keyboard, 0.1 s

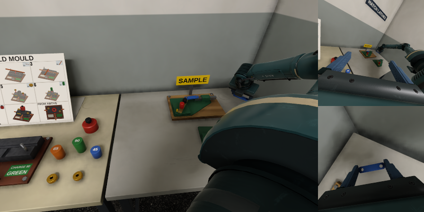R 416 448 630, 39 81 44, 73 2 -69, 72. L -297 184 137, 62 7 78, 77 -24 -59, 110. Base. Camera 1366, 0 64 77, 100 0 0

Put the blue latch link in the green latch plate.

R> a10 r3 s12 q4 x9
